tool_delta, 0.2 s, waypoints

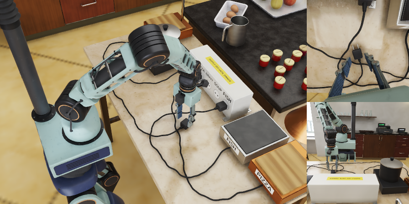R 126 1081 905, 1 100 -1, 68 -1 -73, 52. Base. Camera 1139, 0 73 68, 100 1 0

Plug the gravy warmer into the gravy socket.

R500500522500500500500 B500500500
